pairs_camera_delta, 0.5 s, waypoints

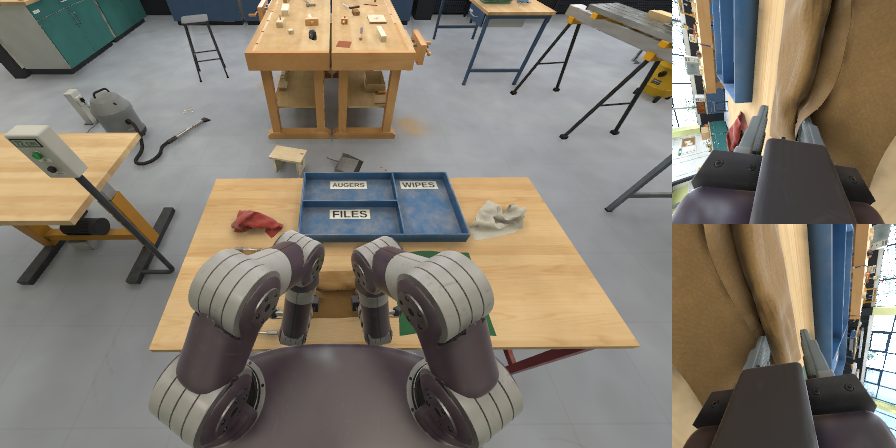R 81 206 890, -11 -32 94, -1 -95 -32, 46. L -88 210 888, 9 -31 95, 0 95 31, 44. Base. Head 0 52. Camera 1665, 0 -61 -79

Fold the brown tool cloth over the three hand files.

R: position x=+0 y=-4 z=+0 rotation rx=-0.5 ry=-0.2 rz=+0.2 grip=+1 | L: position x=+0 y=-4 z=+0 rotation rx=-0.2 ry=+0.0 rz=-0.3 | base forward=+0 left=+0 turn_left=+0.0
